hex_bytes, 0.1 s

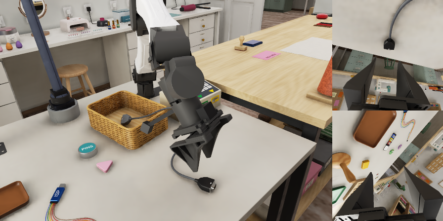R -449 322 352, 60 61 -51, 79 -56 26, 75. L 58 376 440, 45 83 -33, 62 -2 78, 52. Camera 448, -2 49 87, 100 4 0

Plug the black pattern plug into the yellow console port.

8008008008008008000008287FF88F79F8037814F1
